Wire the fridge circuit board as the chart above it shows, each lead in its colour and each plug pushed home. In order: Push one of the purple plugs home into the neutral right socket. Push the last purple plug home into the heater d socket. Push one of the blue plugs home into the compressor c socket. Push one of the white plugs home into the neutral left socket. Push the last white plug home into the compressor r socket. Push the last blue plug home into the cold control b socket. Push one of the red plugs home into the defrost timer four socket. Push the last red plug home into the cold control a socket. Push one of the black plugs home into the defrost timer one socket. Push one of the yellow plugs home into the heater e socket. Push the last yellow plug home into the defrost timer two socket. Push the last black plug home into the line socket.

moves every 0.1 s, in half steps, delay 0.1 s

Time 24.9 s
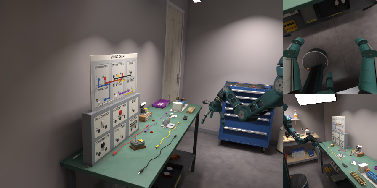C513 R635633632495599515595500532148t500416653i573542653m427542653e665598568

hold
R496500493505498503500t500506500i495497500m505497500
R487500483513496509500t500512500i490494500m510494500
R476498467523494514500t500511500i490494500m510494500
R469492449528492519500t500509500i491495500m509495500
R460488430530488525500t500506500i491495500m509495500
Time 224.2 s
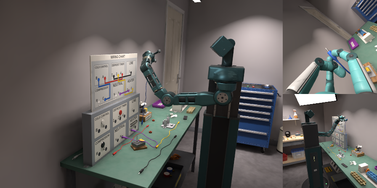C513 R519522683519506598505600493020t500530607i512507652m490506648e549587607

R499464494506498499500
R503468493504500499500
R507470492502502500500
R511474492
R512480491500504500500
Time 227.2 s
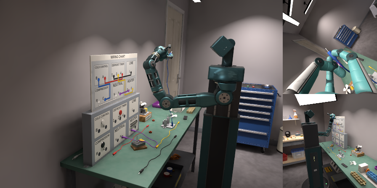C513 R550513644565502576504600495020t500530607i512507652m490506648e544588591

hold
hold
hold
hold
hold
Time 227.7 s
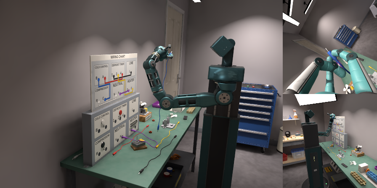C513 R550513644565502576504600495020t500530607i512507652m490506648e544588591

hold
hold
hold
hold
hold
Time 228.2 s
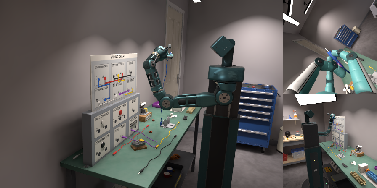C513 R550513644565502576504600495020t500530607i512507652m490506648e544588591

hold
hold
hold
hold
hold
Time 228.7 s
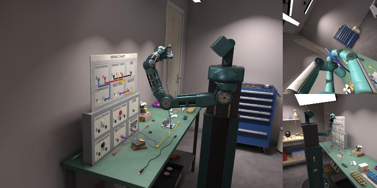C513 R550513644565502576504600495020t500530607i512507652m490506648e544588591

hold
hold
hold
hold
hold
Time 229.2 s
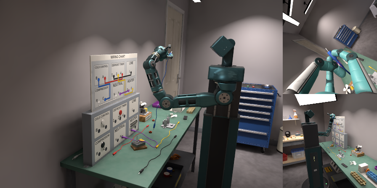C513 R550513644565502576504600495020t500530607i512507652m490506648e544588591

hold
hold
hold
hold
hold
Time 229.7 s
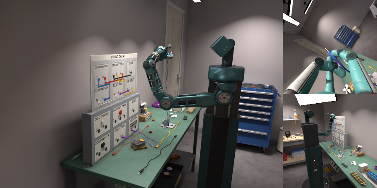C513 R550513644565502576504600495020t500530607i512507652m490506648e544588591

hold
hold
hold
hold
hold
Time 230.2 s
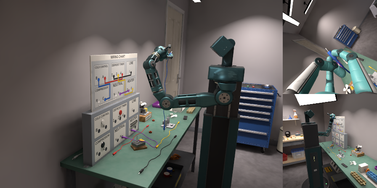C513 R550513644565502576504600495020t500530607i512507652m490506648e544588591

hold
hold
hold
hold
hold
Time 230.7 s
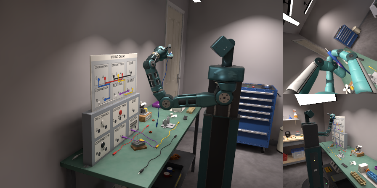C513 R550513644565502576504600495020t500530607i512507652m490506648e544588591

hold
hold
hold
hold
hold
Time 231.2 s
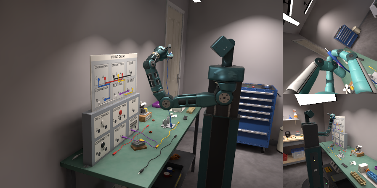C513 R550513644565502576504600495020t500530607i512507652m490506648e544588591

hold
hold
hold
hold
hold
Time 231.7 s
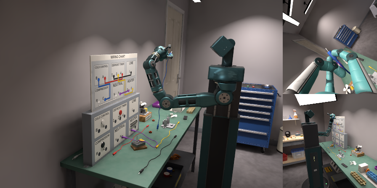C513 R550513644565502576504600495020t500530607i512507652m490506648e544588591

hold
hold
hold
hold
hold
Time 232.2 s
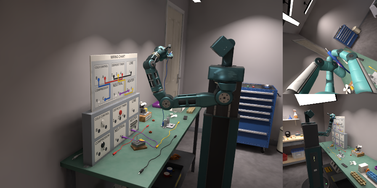C513 R550513644565502576504600495020t500530607i512507652m490506648e544588591

hold
hold
hold
hold
hold
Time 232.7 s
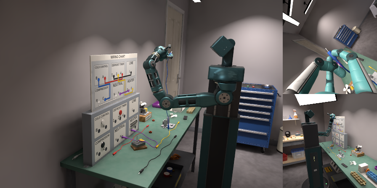C513 R550513644565502576504600495020t500530607i512507652m490506648e544588591

hold
hold
hold
hold
hold
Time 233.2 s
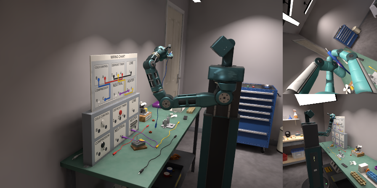C513 R550513644565502576504600495020t500530607i512507652m490506648e544588591

hold
hold
hold
hold
hold
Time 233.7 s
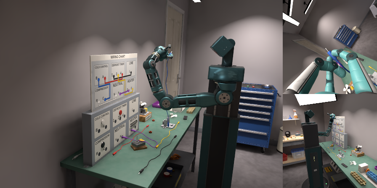C513 R550513644565502576504600495020t500530607i512507652m490506648e544588591

hold
hold
hold
hold
hold
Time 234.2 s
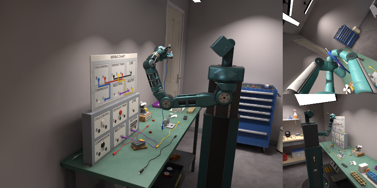C513 R550513644565502576504600495020t500530607i512507652m490506648e544588591

hold
hold
hold
hold
hold
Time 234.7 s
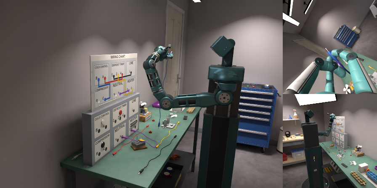C513 R550513644565502576504600495020t500530607i512507652m490506648e544588591

hold
R502502500
R504508497500510500500
R505518495500520500500
R507530494500524500500
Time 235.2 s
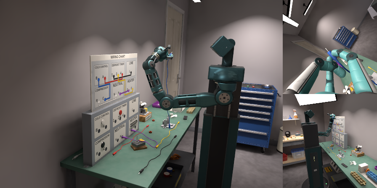C513 R551515643570502572503600495020t500530607i512507652m490506648e544589592

R507540492500524500500
R506546491500522500500
R506548489500520500500
R503548485500518502500
R497546478498516502500
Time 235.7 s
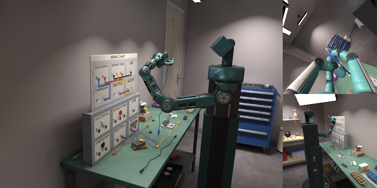C513 R553526640582501558502600494020t500530607i512507652m490506648e546594594

R491548467498512500500
R485550458500508500500
R481552451500502500500
R481552447500496500500
R478552443500490500500
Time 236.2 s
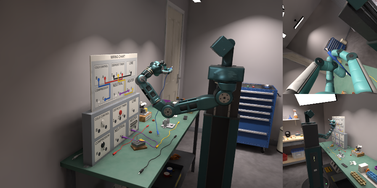C513 R549541628585501553502600494020t500530607i512507652m490506648e547603587

R478554443500486502500
R478554445498484502500
R479554447498482500500
R477554450498478500500
R477554450498476502500
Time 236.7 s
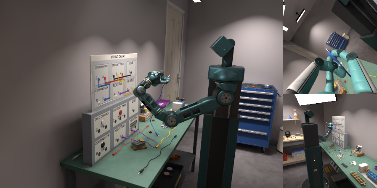C513 R543554615576502564503600494020t500530607i512507652m490506648e550611576

R476556446497472505500
R476556446495470505500
R474556444491468508500
R474556444488464509500
R474554444484460510500
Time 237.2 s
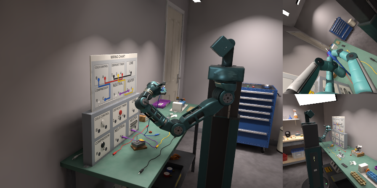C513 R535571600552510585500599488020t500530607i512507652m490506648e557622559

R472554445482458510500
R472554445480456510500
R470554447479454508500
R468552447479454507500
R466554446476454503500
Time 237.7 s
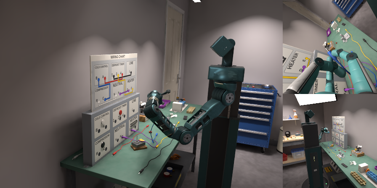C513 R525587585512530595500595470020t500530607i512507652m490506648e566627546

R463558442476454501500
R457564440478454501500
R452566439477454499500
R448566437477454497500
R446564440478454494500
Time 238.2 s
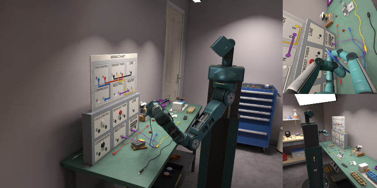C513 R512604569473550583518587454020t500530607i512507652m490506648e575633540

R449562443480454492500
R454554448482456492500
R460546455486460493500
R469532468489464494500
R479520480491468496500
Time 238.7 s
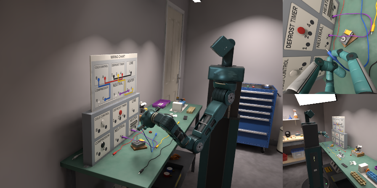C513 R500618556451562561541578453020t500530607i512507652m490506648e579636541

R490508490495480497500
hold
hold
hold
R480518494502492498500
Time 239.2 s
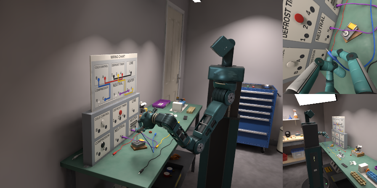C513 R498620554446565553548576456020t500530607i512507652m490506648e580638542

R459538488501484496500
R437558483498476492500
R423568475496470489500
R417576475491470488500
R417578475489472488500
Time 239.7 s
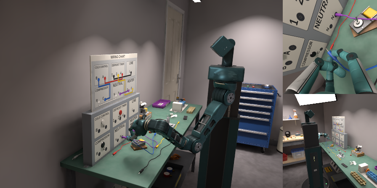C513 R481635548441571539562571466020t500530607i512507652m490506648e578638546

R419574482488476490500
R425566491486482493500
R440546505491490496500
R457528511495494497500
R477512507
